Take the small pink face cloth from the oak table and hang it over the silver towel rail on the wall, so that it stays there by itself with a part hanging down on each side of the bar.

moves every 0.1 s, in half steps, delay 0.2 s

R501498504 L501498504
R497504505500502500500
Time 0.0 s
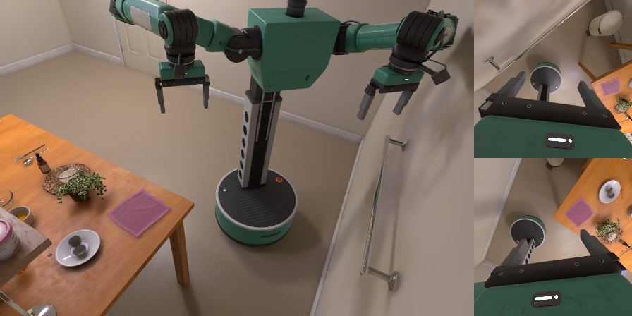C542 R472603420500600500405499469110e420558497 L606595412500600500405500469110e665558483

R489514507500504500492 L501496506
R474534510500510500500 L500492508
R459554516500518500485 L499488513
R449570518500522500500e473560525 L497486515
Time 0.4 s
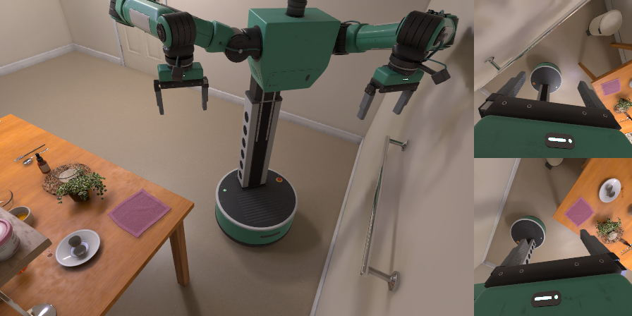C542 R470606421500600500404500471110e419560497 L606595412500600501405500469110e665558483

R443578518500524500500e481524540 L496486517
R439582521499526502500e488494546 L498482519
R440584524500528502481 L501480520
R438586523500528500485 L499478521
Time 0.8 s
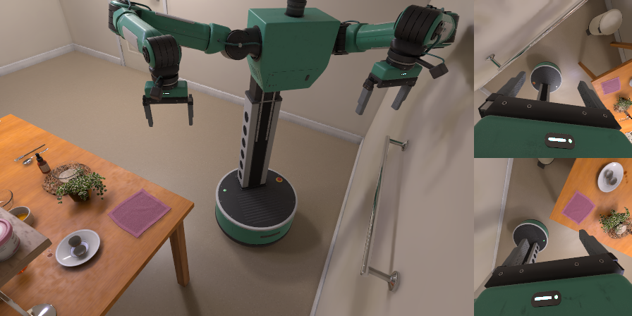C542 R459621423500600500401500488096e413571503 L605593415500600501405500469110e666557484

R435588520500528500500 L497478521
R435586519500526502493 L494478520
R435586519500528502500 L495478522
R437586519500528500493 L495478522
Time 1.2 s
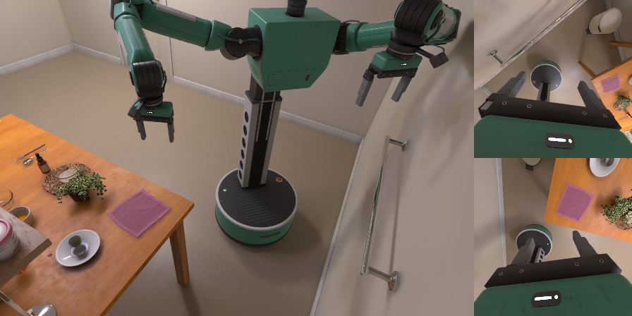C542 R445640427500600500400500508073e413565512 L604588419500600500405500469110e666555485

R439584521500528500500 L497478521
R439582521500526500493 L497480521
R437586519498526500500 L496482519
R439586519498526500494 L498484517
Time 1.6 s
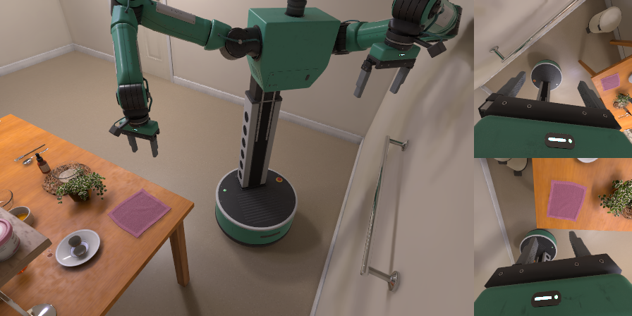C542 R431659431500600500404500528059e413564513 L603584422500600500405500469110e667553487

R441586518500524502500 L497486515
R443590518500522502495 L499490513
R446592517500520500500 L500492508
R450594516500518500496 L501494506
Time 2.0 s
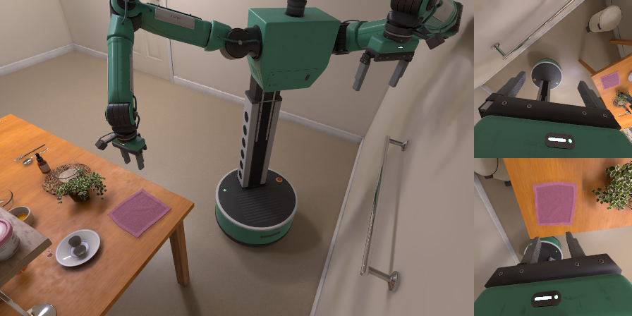C542 R418678434500600500411500545048e412568510 L602581425500600500405500469110e667551488

R452594515499516502500
R458594514499512502500
R468588512500508500500
R478572509500504500500
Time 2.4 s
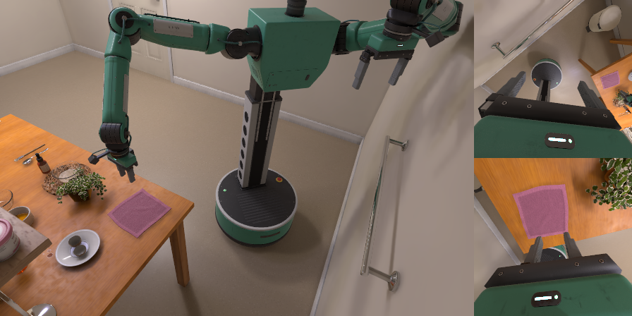C542 R407699437500600500417500556044e411578505 L602580426500600501405500469110e667551488

R485550508
R493526506
L503498505
hold
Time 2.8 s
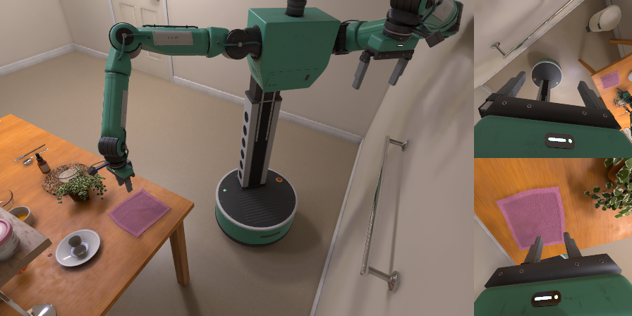C542 R402713438500600500419500558044e411588500 L602580425500600501405500469110e667551488

hold
hold
hold
hold
R503494503 L503498505
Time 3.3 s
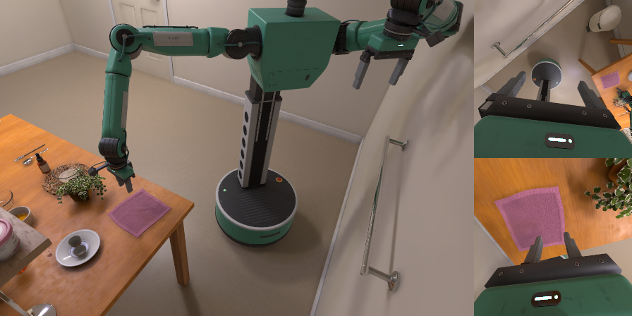C542 R402714438500600500419500558044e411589500 L602580426500600501405500469110e667551488

L504496507
hold
hold
R500498502
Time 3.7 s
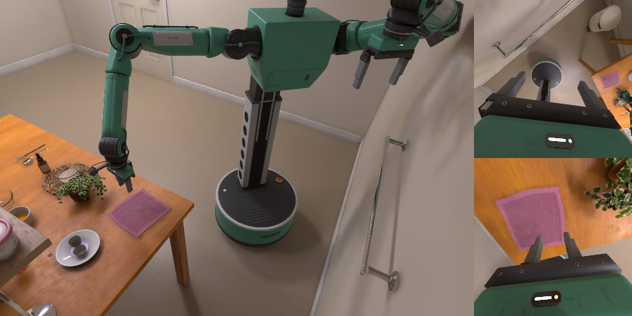C542 R403713438500600500419500558044e411589500 L602580426500600501405500469110e668551488

R500500502
R500510502
R499526502
R494554501
R492574500500498500500
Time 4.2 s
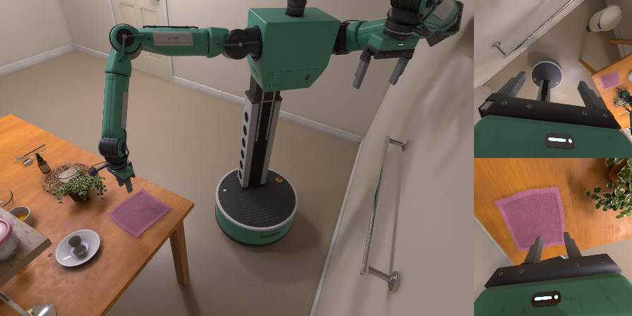C542 R403714438500600500419500558044e411589499 L602580426500600501405500469110e668551488

R492576502
R494564501
R499550502
R501540504
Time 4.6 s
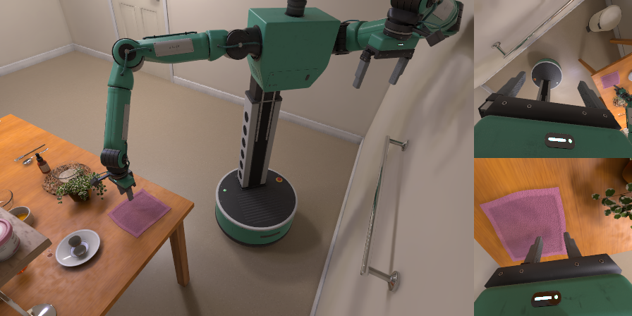C542 R401728438501600501418500557044e413601496 L602580426500600501405500469110e668551488

R501532504
R500526502
R500516502
R500504502498500500497
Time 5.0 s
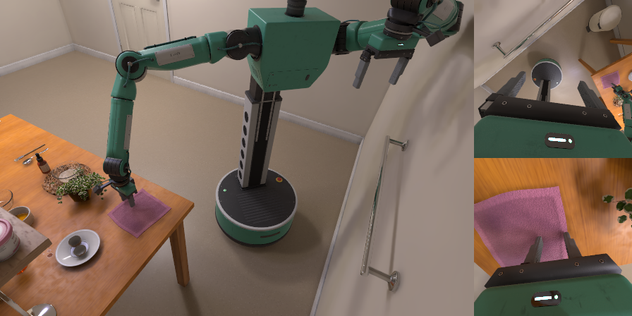C542 R400738438500600500418500557044e414609493 L602580426500600501405500469110e668551488

R500502502498498500496
hold
R502502501500500500503
hold
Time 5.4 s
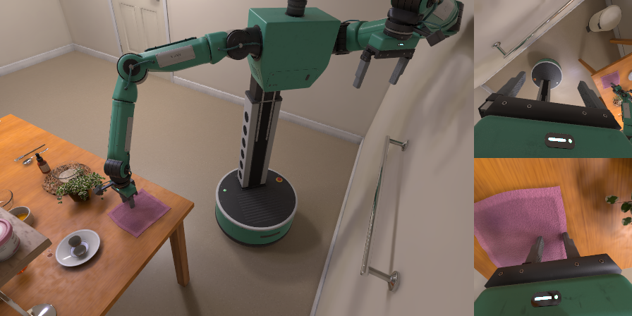C542 R400740438500600500418500557040e415611493 L602580426500600501405500469110e668551488

hold
hold
R502508501
R502512501
R502512501
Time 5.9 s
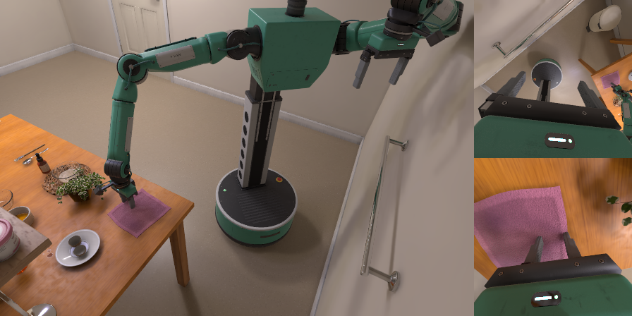C542 R400740438500600500418500557043e415611493 L602580426500600501405500469110e668551488

hold
hold
R502508501500500500490
R502504501500500500490
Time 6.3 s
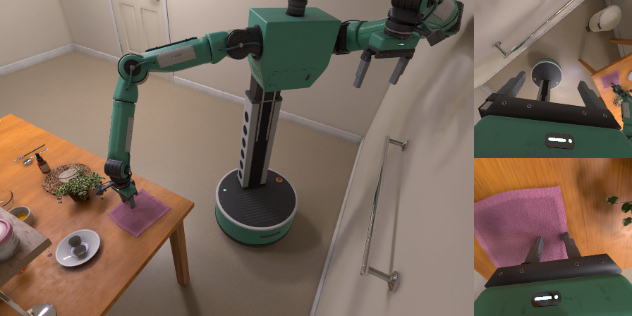C542 R400740438500600500418500557043e415612493 L602580426500600500405500469110e667551488

R502504501500500500490
R503504503500500500490
R503504503500502500490
R503504503500502498490
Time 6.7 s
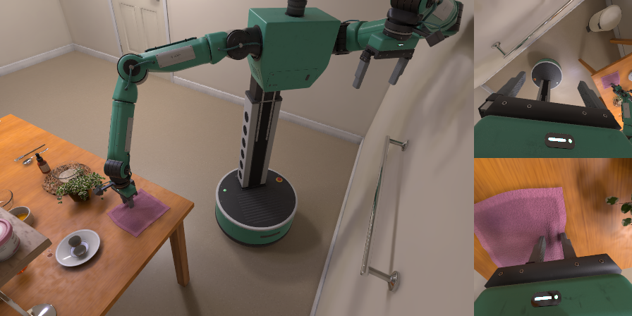C542 R400740437500600500418500557032e415611493 L602580426500600501405500469110e667551488

R503504503500500498490
R503504503500500500493
R503504503500502500494
hold
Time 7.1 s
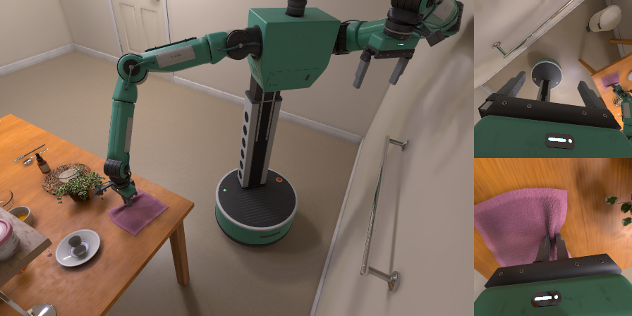C542 R400740437500600500419500558013e415611493 L602580426500600501405500469110e668551488

hold
R503502503
R505494503
R506480501
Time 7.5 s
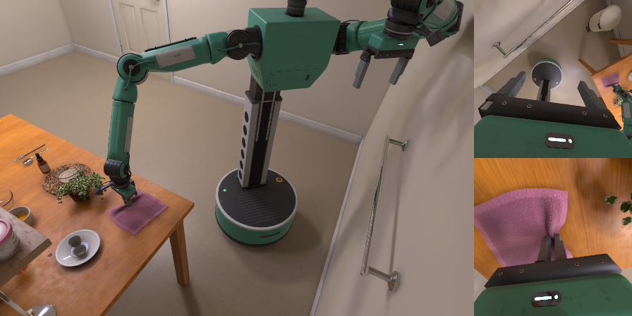C542 R400740437500600500419500559008e415611493 L602580426500600501405500469110e668551488

R510460498
R511442495
R515430494
R519420493
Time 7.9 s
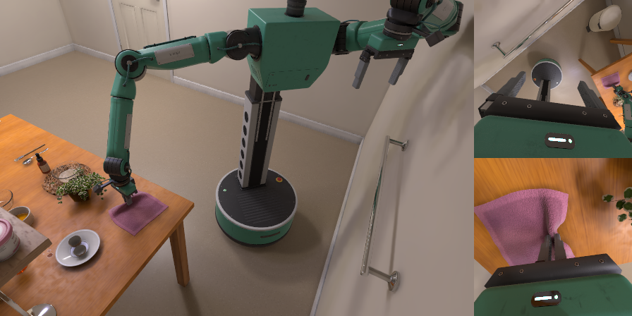C542 R401734437500600500419500559008e414608494 L602580426500600501405500469110e668551488

R522412491
R525404486
R527400485
R526402488e495456524
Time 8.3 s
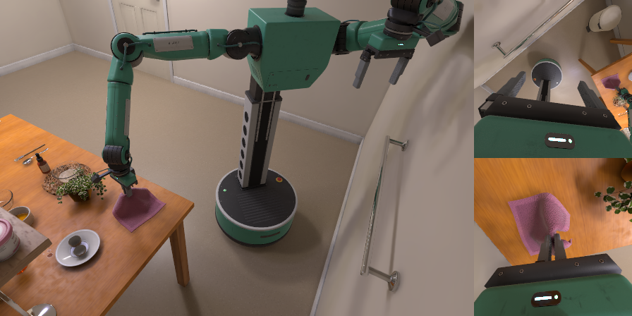C542 R405717435500600500419500559008e412595497 L602580426500600501405500469110e668551488

R524408488
R522420491
R517440494
R512462497
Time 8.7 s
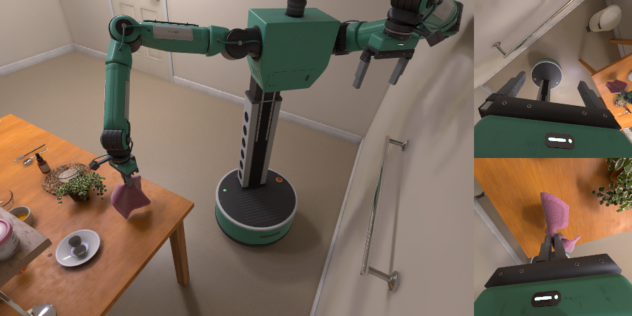C542 R410698432500600500419500559008e411584503 L602580426500600501405500469110e668551488

hold
R502494501
hold
hold
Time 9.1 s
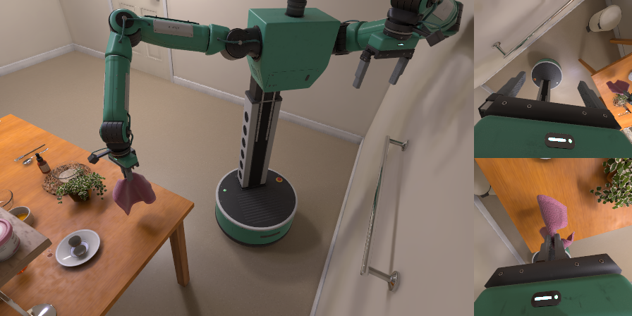C542 R412691431500600500419500559008e411579505 L602580426500600501405500469110e668551488

hold
hold
hold
hold
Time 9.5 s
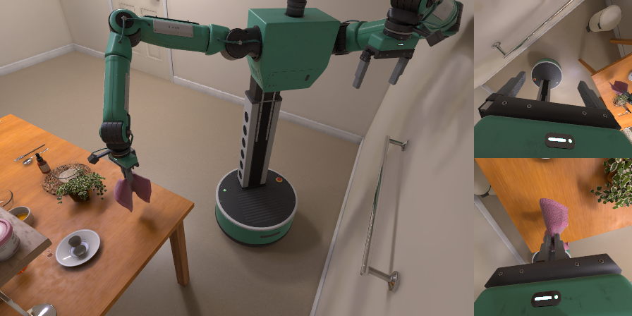C542 R412691431500600500419500559008e411579505 L602580426500600501405500469110e668551488

hold
hold
hold
hold
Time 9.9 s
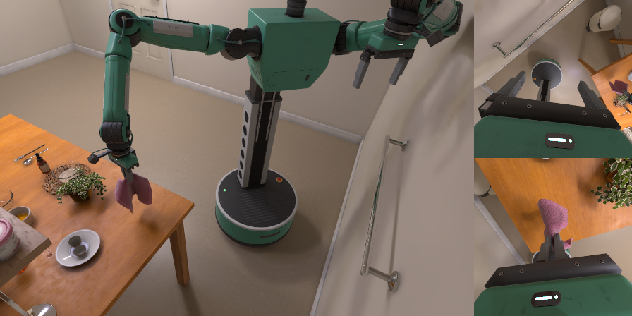C542 R412691431500600500419500559008e411579505 L602580426500600501405500469110e668551488

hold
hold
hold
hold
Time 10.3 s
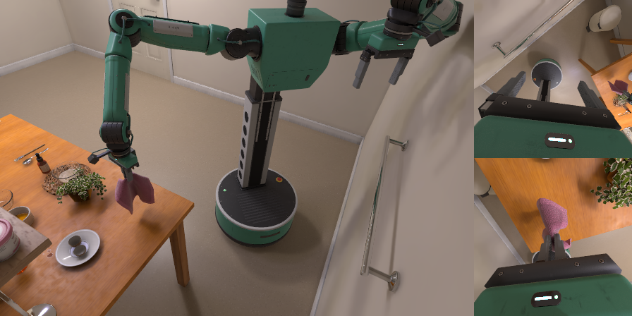C542 R412691431500600500419500559008e411579505 L602580426500600501405500469110e668551488

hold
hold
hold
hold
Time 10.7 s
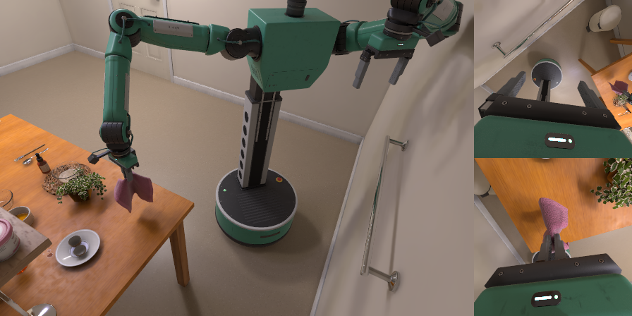C542 R412691431500600500419500559008e411579505 L602580426500600501405500469110e668551488

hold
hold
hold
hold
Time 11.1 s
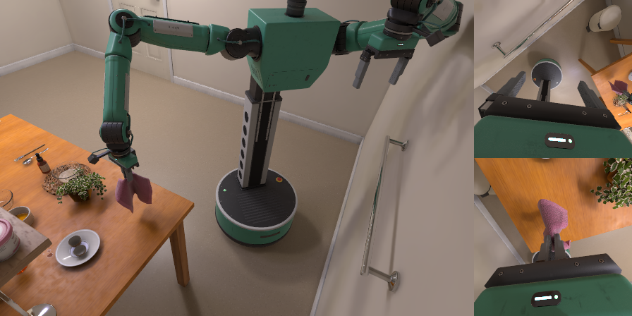C542 R412691431500600500419500559008e411579505 L602580426500600501405500469110e668551488

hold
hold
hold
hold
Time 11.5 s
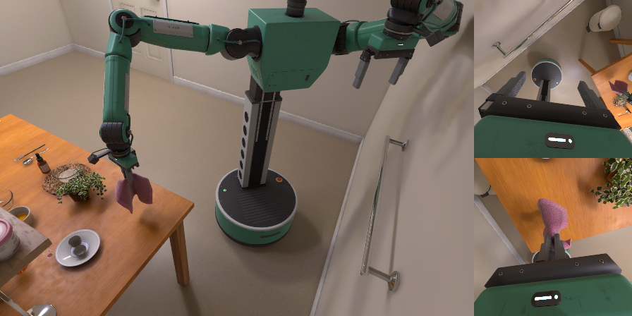C542 R412691431500600500419500559008e411579505 L602580426500600501405500469110e668551488

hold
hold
R503496503
R512492499
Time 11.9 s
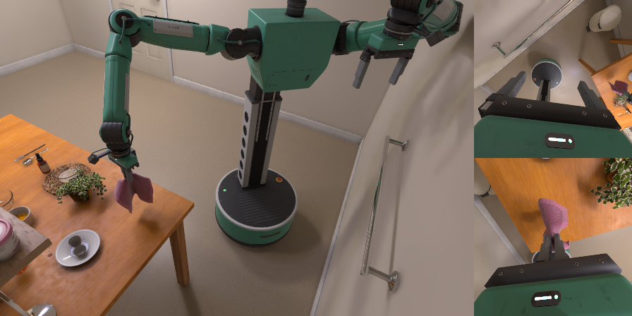C542 R412691431500600500419500559008e411579505 L602580426500600501405500469110e668551488

R525484494500500498500
R548470485497498495500
R567458478494498493500
R584452474494498491500
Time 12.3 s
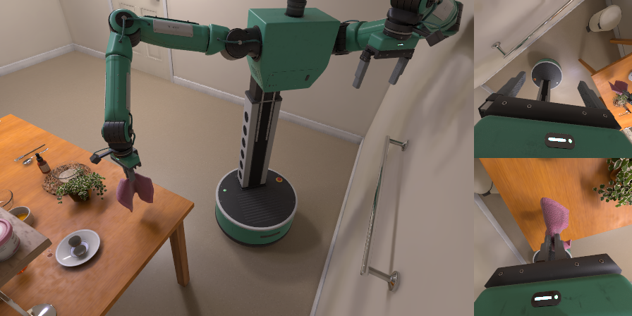C542 R416689430501600500419501559008e411579505 L602580426500600501405500469110e668551488

R590448471493498489500
R594446470493498489500
R595446469493498489500
R593446468495498489500
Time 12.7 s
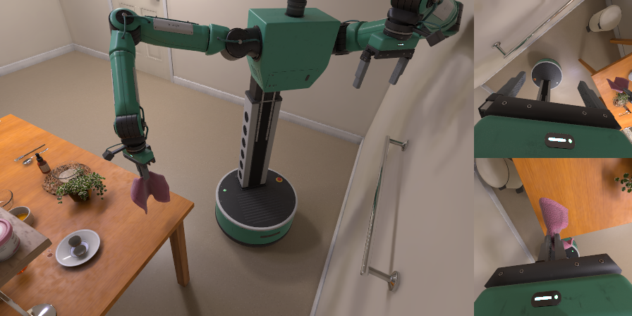C542 R433679423508600495418509557008e411579506 L602580426500600501405500469110e668551488

R593444468496496491500
R592446470494496491500
R594446470493498489500
R594446470493498489500
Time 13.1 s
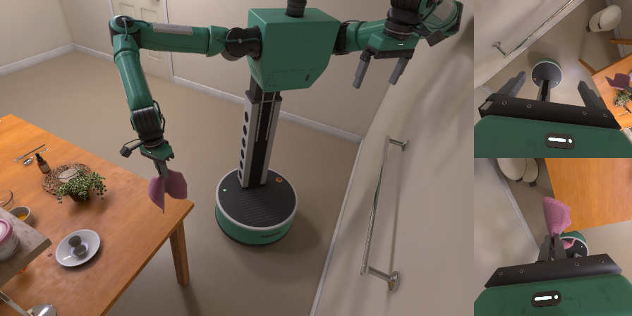C542 R453668416514599492418517555008e411583503 L602580426500600501405500469110e668551488

R594446470493498489500
R594446470493498489500
R594446470493498489500
R595446469493496489500
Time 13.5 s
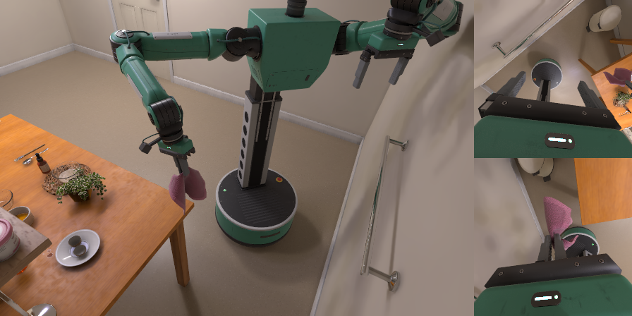C542 R472657409522597487419525553008e412593497 L602580426500600501405500469110e668551488

R594446470493496489500e534560436
R592446470493498489500
R594444470494498491500
R594446472494498491500
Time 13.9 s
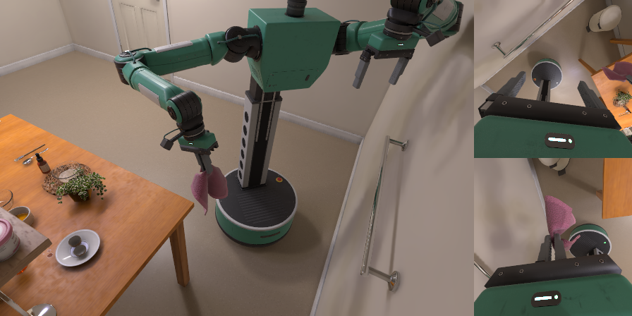C542 R492646402529594484420534550008e417605485 L602580426500600501405500469110e667551488

R594444472491498490500
R594446470491498490500
R594444470493496489500
R594446472493496489500
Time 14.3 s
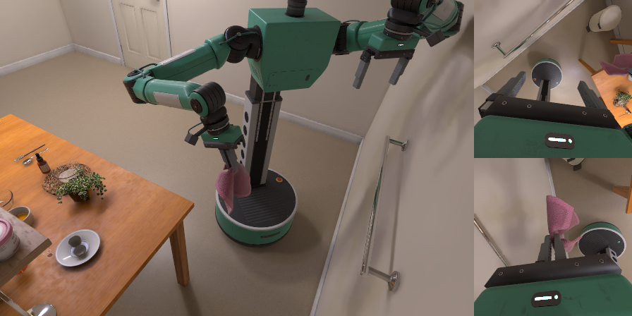C542 R511635395536591479422542547008e428615471 L602580426500600501405500469110e668551488

R592446472493498489500
R594444472493498489500
R594444470494498491500
R594444470494498491500
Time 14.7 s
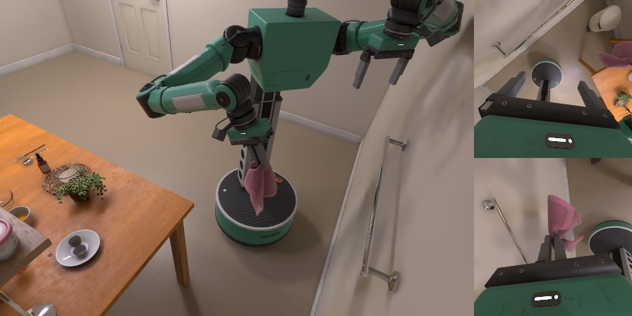C542 R531624388543587477425549544008e442619456 L602580426500600501405500469110e668550488

R592446472493498489500
R592448472491498490500
R595450469492498492500
R599454468494498491500
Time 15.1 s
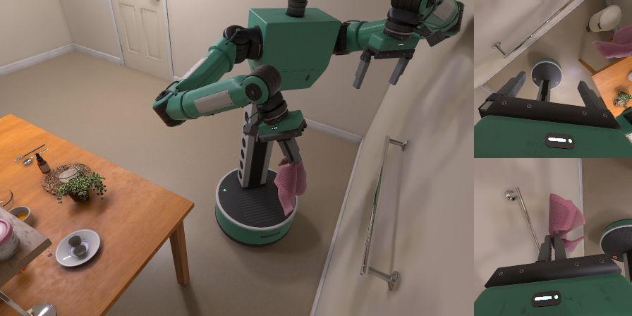C542 R550613381550583474428556540008e459618444 L602580426500600501405500469110e667550488

R597460467494498493500
R593470468497500495500
R589474469497500495500
R586480472497500495500
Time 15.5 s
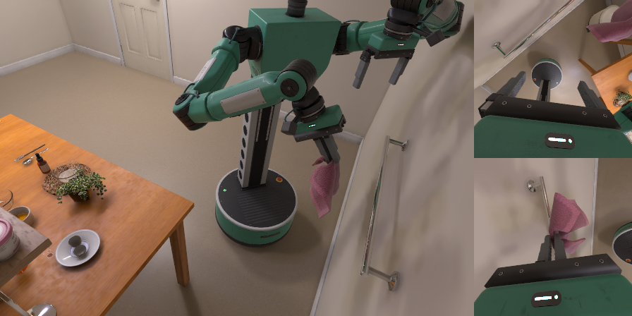C542 R571605373554579472430561537008e476613436 L602580426500600501405500469110e667550488

R584484472495500497500
R583488470
R583492470498500499500
R581496471
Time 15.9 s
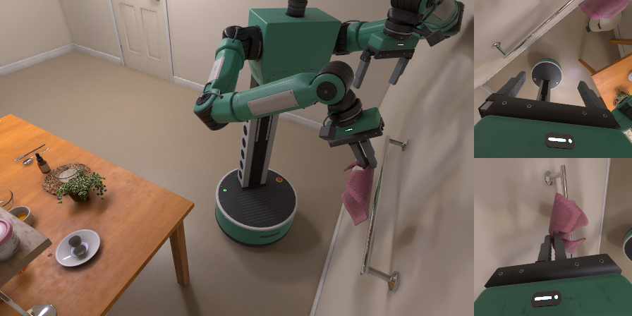C542 R589601366556577471431564536008e493608431 L602580426500600501405500469110e667550488

R576500472
R557498478
R534498488
R514498497
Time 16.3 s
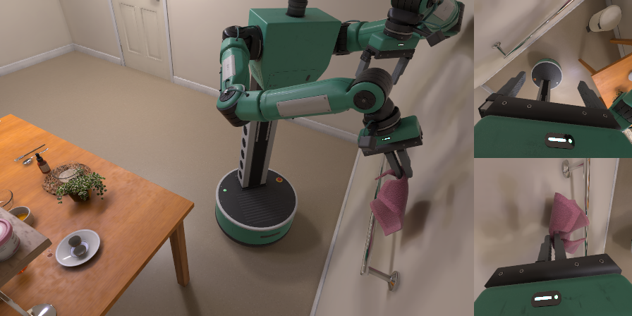C542 R605601359557577471432564535008e510603430 L602580426500600501405500469110e667550488

hold
hold
hold
R500498502
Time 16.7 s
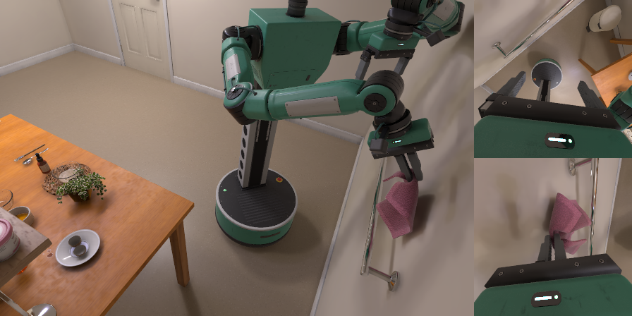C542 R608601358557577470432564535008e515601430 L602580426500600501405500469110e667550488

hold
hold
hold
hold
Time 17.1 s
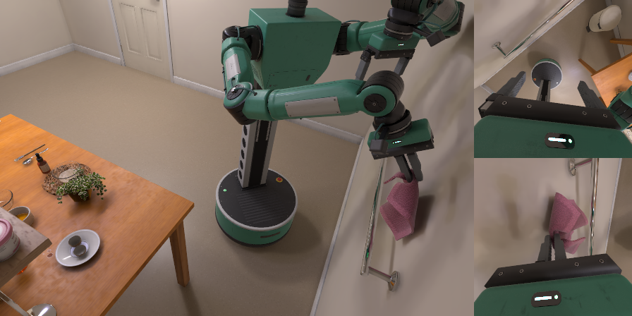C542 R608601358557577470432564535008e515601430 L602580426500600501405500469110e667550488

hold
hold
hold
hold
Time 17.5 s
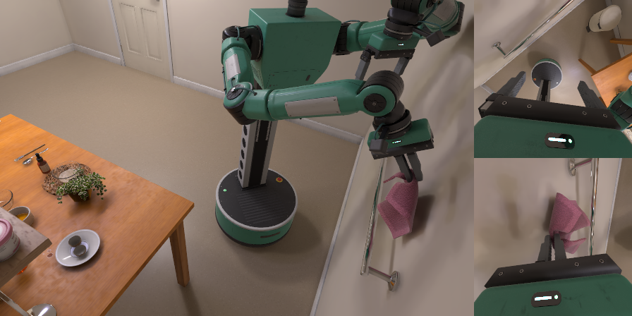C542 R608601358557577470432564535008e515601430 L602580426500600501405500469110e667550488

hold
hold
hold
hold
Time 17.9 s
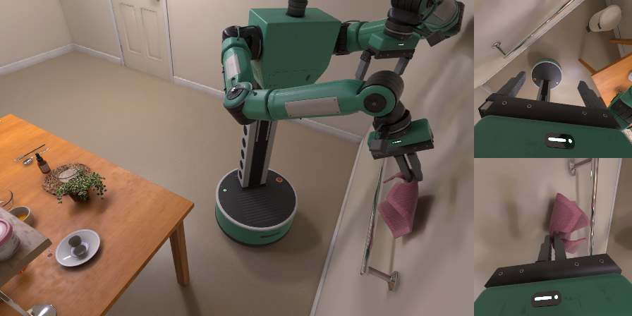C542 R608601358557577470432564535008e515601430 L602580426500600501405500469110e667550488

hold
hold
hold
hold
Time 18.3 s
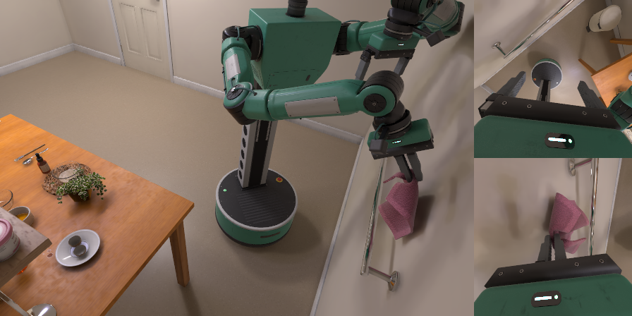C542 R608601358557577470432564535008e515601430 L602580426500600501405500469110e667550488

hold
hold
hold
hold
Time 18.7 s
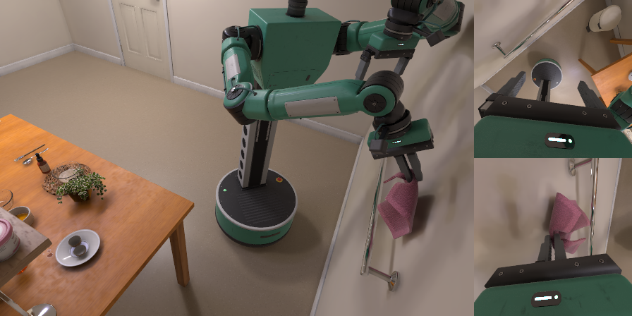C542 R608601358557577470432564535008e515601430 L602580426500600501405500469110e667550488

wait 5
R508506498
R517514494
R525528492
R527538492
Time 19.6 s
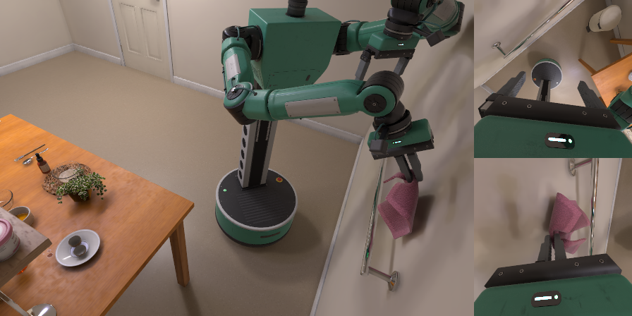C542 R609601358557577470432564535008e515601430 L602580426500600501405500469110e667550488

R516552496
R504560501
R497566503e497544505
R493564506e497546505
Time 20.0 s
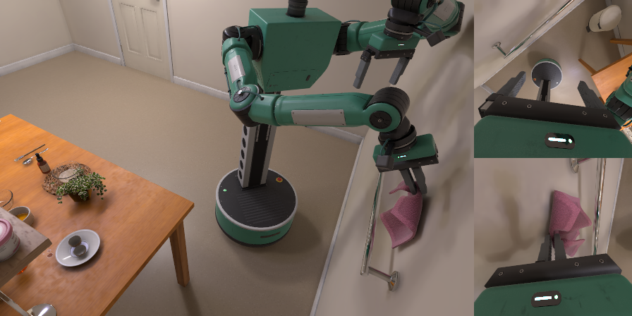C542 R614610355557577470432564535008e519604430 L602580426500600501405500469110e667550488

R480558513
R466548520
R455540527
R453536528
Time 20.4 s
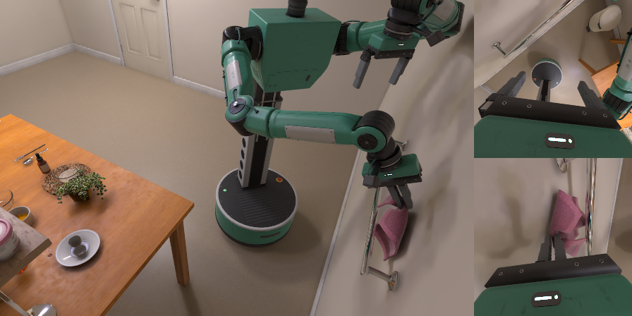C542 R612624356557577470432564535008e515613431 L602580426500600501405500469110e667550488

R455538527
R460544524
R466548520
R472548519
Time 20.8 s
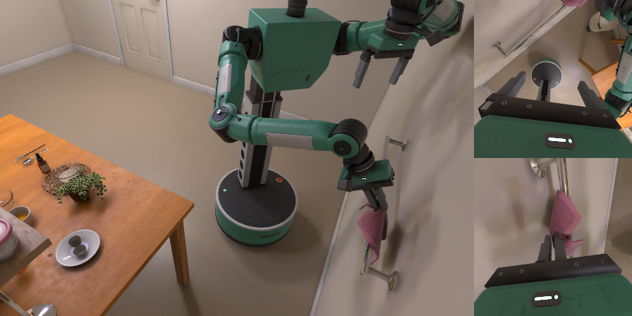C542 R602632361557577470432564535008e503622433 L602580426500600501405500469110e667550488

R479550515
R488546509
R495538505
R499530504
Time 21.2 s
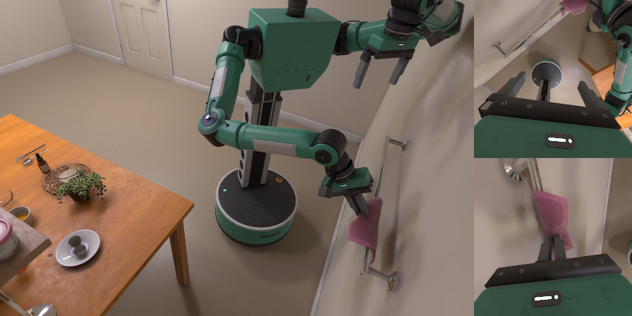C542 R596643364557577470432564535008e495629436 L602580426500600501405500469110e667550488

R501516504
hold
hold
hold
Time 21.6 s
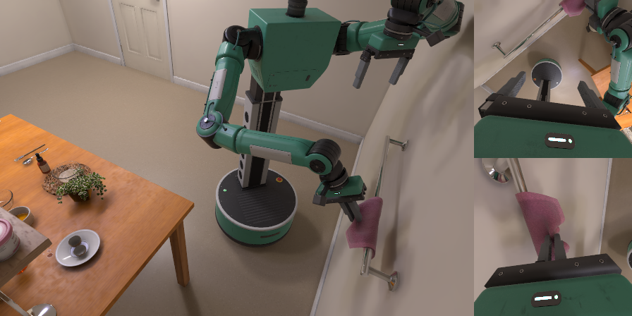C542 R595650365557577470432564535008e493632437 L602580426500600501405500469110e667550488

R500498502
hold
hold
hold
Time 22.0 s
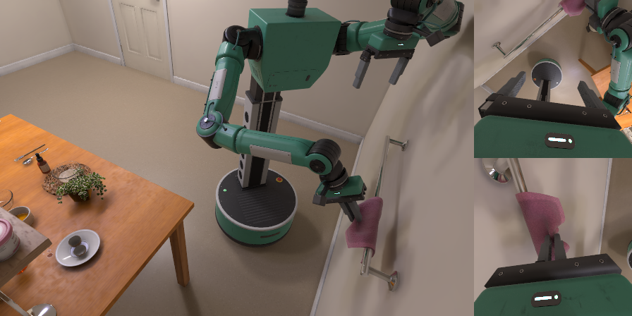C542 R595650365557577470432564535008e493632437 L602580426500600501405500469110e667550488

hold
hold
hold
hold
